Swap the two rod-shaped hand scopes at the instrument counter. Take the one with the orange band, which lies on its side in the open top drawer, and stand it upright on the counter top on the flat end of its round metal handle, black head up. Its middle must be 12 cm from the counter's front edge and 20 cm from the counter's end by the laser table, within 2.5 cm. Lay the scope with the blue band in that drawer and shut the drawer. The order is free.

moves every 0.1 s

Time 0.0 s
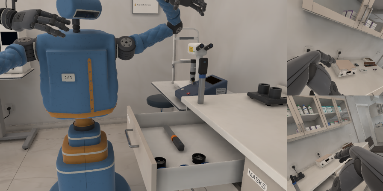C517 R433508453577546545560475424096t517487622i529606624m506607625r482607621e337553475 L550486512510556418401505491096t517513622i529394624m506393625r482393621e546504609

R499499501 L499499501r500501500
L498503500501500501500t500495502i499506501m500506500r501506500
L496510498502499503500t500489502i499511501m500512500r501512500
L493522495504497506500i499512501m500512500r501512500
L490536492507496509500t500489500i499512500m500512500r501512500
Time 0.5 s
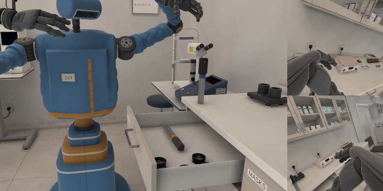C517 R433508453577546545560475424096t517487622i529606624m506607625r482607621e337553475 L548494510509561421401498488080t517502624i528406625m506405625r483406621e546503608

L489545491509497511500t500490500i499512500m500512500r501512500
L488549491510497512500t500490500i499510500m500512500r501511500
L489550492510497511500t500495500i500504500m500505500r500505500
L490551493510498511500t500497500i500503500m500503500r500503500
L490551493511499510500t500497500
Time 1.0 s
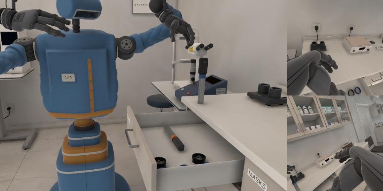C517 R433508453577546545560475424096t517487622i529606624m506607625r482607621e337552475 L542522505497575434404480481057t517492624i527418625m506417625r484417621e548503602

L491552494511500509500t500497500
L492551496511500508500t500497500i500502500m500501500
L493552497512501507500t500487499i499508499m500505499
L494552498512502505500t500498500i500501500m500501500
L494552498512503504500t500502500i500497500
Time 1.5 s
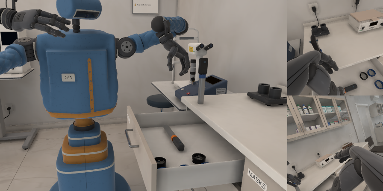C517 R433508453577546545560475424096t517487622i529606624m506607625r482607621e337552475 L538553503486587452407472477046t517484624i526422625m506420624r484418621e551505593

L495552498513503502500
L496552499514503501500m500499500
L495552499514504499500
L496552499514504498500
L497553499514504497500
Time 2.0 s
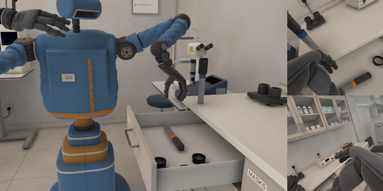C517 R433508453577546545560475424096t517487622i529606624m506607625r482607621e337552475 L537583502484596478405479476053t517488624i527419625m506419625r484418621e551500574

L497553499515504495500
L497552499515504494500
L497551499515504494500
L497547500514503495500e484523445
L497541500512502495500e489532457
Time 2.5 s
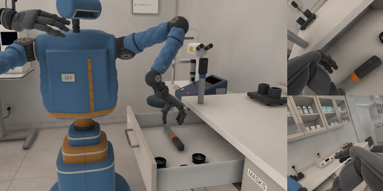C517 R433508453577546545560475424096t517487622i529606624m506607625r482607621e337552475 L536611502493600507402495479053t517488624i527419625m506419625r484418621e543505542

R499498502 L498530500509502496500e491526470
L499518501505501497500e492517480
L499508501502501498500e495509489
Le497503495
L500499502500500500500
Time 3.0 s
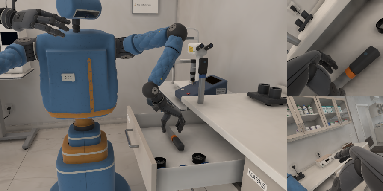C517 R433508454577546545560475424096t517487622i529606624m506607625r482607621e337552475 L536619502497599514402500480053t517488624i527419625m506419625r484418621e540513532

hold
hold
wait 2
L499497502
hold
hold
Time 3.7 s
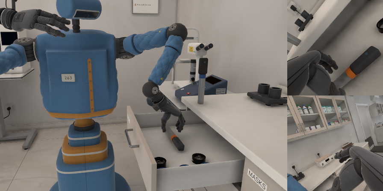C517 R433508453577546545560475424096t517487622i529606623m506607625r482607621e337552475 L536618502497599514402500480053t517488624i527419625m506419625r484418621e540512533

L500498501
hold
Lt500497500i500503500m500503500r500503500
L500501501t500496500i500502500m500501500r500504500
L500503500t501484498i499508499m500504499
L500504500t500498500i500501500m500501500
L500504500t500488498i499508499m500506499
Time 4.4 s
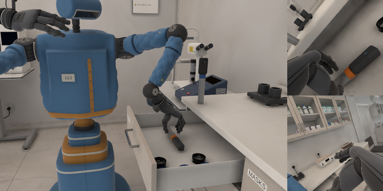C517 R433508453577546545560475424096t517487622i529606623m506607625r482607621e337552475 L536620502497599514402500480040t517479623i526424624m506422624r485422621e540513532

L500504501t499506501i500498501m500501501
L500504501500499500500
L500504500
L500503500t500503500i500499500m500499500
L499503500
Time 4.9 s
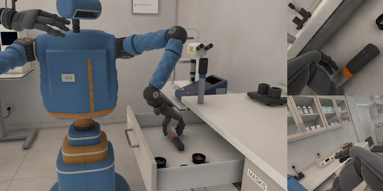C517 R433508453577546545560475424096t517487622i529606623m506607625r482607621e337552475 L536623502497599514402500479044t517484624i526423625m506423625r485422621e540515531

L499504501
L499504501
L500504501
L500504501
L500504501
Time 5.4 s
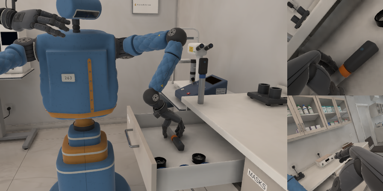C517 R433508453577546545560475424096t517487622i529606624m506607625r482607621e337552475 L536626502497599514402500479044t517484624i526423625m506423625r485422621e540517529

L499504501
L499498501
hold
hold
hold
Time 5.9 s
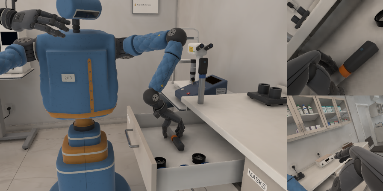C517 R433508453577546545560475424096t517487622i529606624m506607625r482607621e337553475 L536626502497599514402500479045t517484624i526423625m506423625r485422621e539517529

hold
hold
Lt500494500i499506500m500505500r500505500
hold
Li499506500m500505500r500505500
Lt500495500i499506500m500505500r500505500
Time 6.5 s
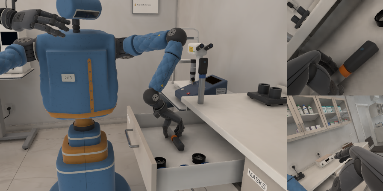C517 R433508453577546545560475424096t517487622i529606624m506607625r482607621e337552475 L536626502497599514402500479033t517478624i526429625m506428625r485427621e540517530

Lt500495500i499506500m500505500r500505500
Li499507500m500506500r500505500
Lt500495500i499507500m500506500r500505500
Lt500500499i500502500m500506500r500505500
Lt501494498i500505498m500501499r501508500
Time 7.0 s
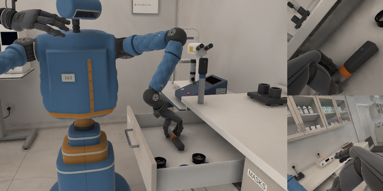C517 R433508453577546545560475424096t517487622i529606624m506607625r482607621e337552475 L536626502497599514402500479024t517476624i525435625m506435625r486435621e540517530

Lt502480494i499511496m500504497
Lt503468489i499517494m500507497r500506498
Lt504464486i498519493m500508497r500506498
Li498520493m500508497
hold
Li498520492
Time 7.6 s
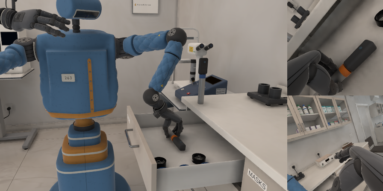C517 R433508453577546545560475424096t517487622i529606624m506607625r482607621e337552475 L536626502497599514402500479020t517473623i525436625m506436624r486438621e540517529

Lt503466486m500509497
hold
L499497500
L499494501499501501500
L500487501496501501500
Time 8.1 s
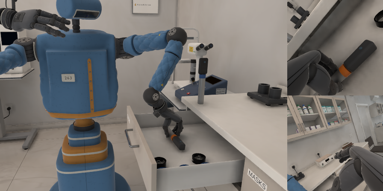C517 R433508453577546545560475424096t517487622i529606623m506607625r482607621e337552475 L536625502496599513402499480020t517473623i525436625m506436624r486438621e540517530

L501478502494502502500
L501467502491503503500
L501457502488504504500
L502451501486504505500
L503447499485504505500
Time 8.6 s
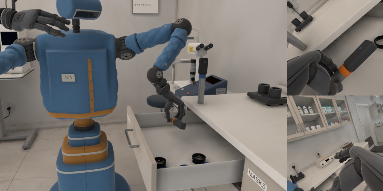C517 R433508453577546545560475424096t517487622i529606623m506607625r482607621e337552475 L537604502489599493401488488020t517473623i525436625m506436624r486438621e548507551

L505445496484504505500
L506445493483504505500
L507445491483505505500e515534558
L508445489483505504500e513553547
L510447488483504504500
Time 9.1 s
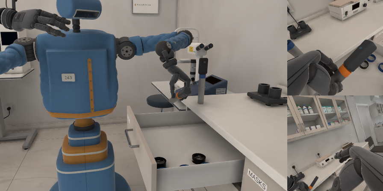C517 R433508454577546545560475424096t517487622i529606624m506607625r482607621e337552475 L541575496479591464403478502020t517473623i525436625m506436624r486438621e557520584

L512448487483504504500
L515449486483504504500
L518450486483504503500
L522452488483504503500r501507497
L526455492483504503500
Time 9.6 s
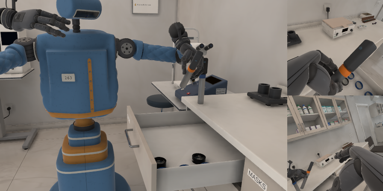C517 R433508453577546545560475424096t517487622i529606624m506607625r482607621e337552475 L551548487469573440405474518020t517473623i525436625m506436624r486438621e556545588

L531460497483504502500e496520498
L536466503484503501500
L540476511484503501500
L542487519483504501500
L543500524484504501500
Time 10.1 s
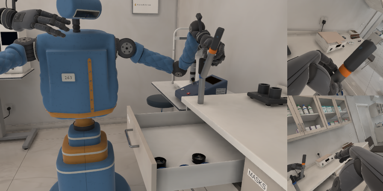C517 R433508453577546545560475424096t517487622i529606624m506607625r482607621e337552475 L573535492462551423408479532020t517473623i525437625m506436624r486438621e552562587

L540512527484504500500
L535523528484504500500
L529533526485504500500
L522538521485504499500
L516540516486504499500
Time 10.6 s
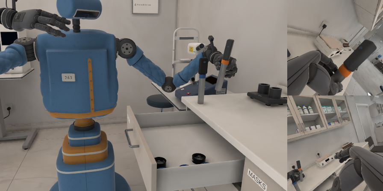C517 R433508453577546545560475424096t517487622i529606623m506607625r482607621e337552475 L590551505455527415411491544020t517473623i525437625m506436624r486438621e538585586

L510537512489504499500
L505529507491503499500
L502520504494502499500
L500512502496502500500
L499505501
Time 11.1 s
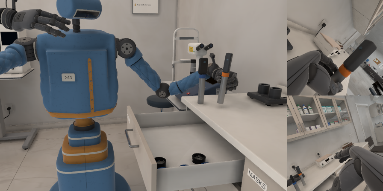C517 R433508453577546545560475424096t517487622i529606623m506607625r482607621e337552475 L592564508451515414413498549020t517473623i525437625m506436624r486438621e530594584

L499501501
hold
hold
Lt503467487m500508497r500506498
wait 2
L498497500
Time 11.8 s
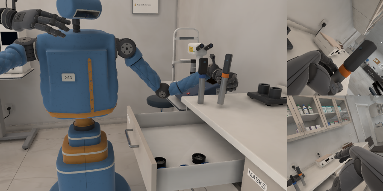C517 R433508453577546545560475424096t517487622i529606624m506607625r482607621e337552475 L592565508451516414413498549020t517473623i525437625m506436624r486438621e530594583

hold
hold
hold
L498499501499500499500
L498501501498500496500
L499502502498500495500
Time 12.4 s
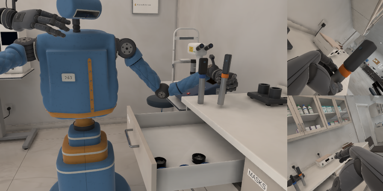C517 R433508453577546545560475424096t517487622i529606624m506607625r482607621e337552475 L592565507451516414413501549020t517473623i525437625m506436624r486438621e529595583

L500503502498501496500
L499503501
L498503500499500499500
L498503501
L499503501
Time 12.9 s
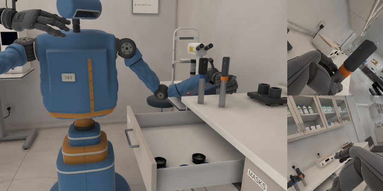C517 R433508453577546545560475424096t517487622i529606623m506607625r482607621e337552475 L592568507452516414413505550020t517473623i525437625m506436624r486438621e527596582

L499504501
L499498501500500500500
hold
hold
hold
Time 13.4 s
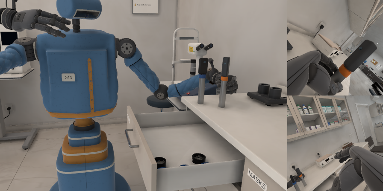C517 R433508453577546545560475424096t517487622i529606624m506607625r482607621e337552475 L592568508452516414413505550020t517473623i525437625m506436624r486438621e527596582

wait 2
Lt502468488i499518493
Lt501484496i499509498m500504499r500503499
Lt500501500i500500501m500500501r500499500
Li500499500m500499500
Lt500501499i500499499m500498499r500498500
Lt500501499i500498499m500498499r500498500
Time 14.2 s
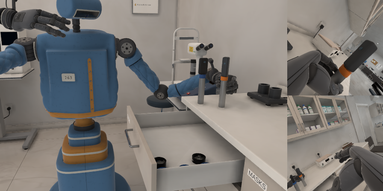C517 R433508453577546545560475424096t517487622i529606624m506607625r482607621e337552475 L592568508452516414413505550025t517476623i525435625m506434624r486436621e527596582

Lt500502500i500497500m500497500r500497500
Lt500508500i501490500m500492500r499490500
Lt500509500i501488500m500489500r499489500
Lt500507500r499489500
hold
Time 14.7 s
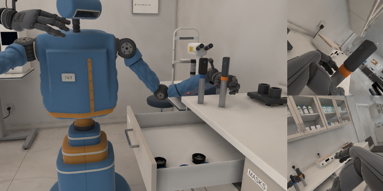C517 R433508453577546545560475424096t517487622i529606623m506607625r482607621e337552475 L592568508452516414413505550046t517485623i526422625m506422624r485423621e527596582

hold
hold
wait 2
L500498503502498499500t500502500i500497500m500497500r500497500
L501497506503496499500
L502495511505492498500
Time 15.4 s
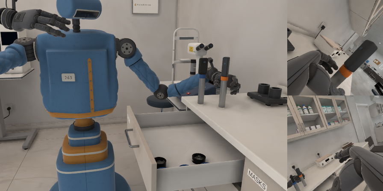C517 R433508453577546545560475424096t517487622i529606623m506607625r482607621e337552475 L593568509454518413412505547051t517487623i527419625m506420624r484419621e527596584

L502494516507489497500
L499491522509487496500
L496490526510486497500
L488488530510488497500
L480487533509493498500
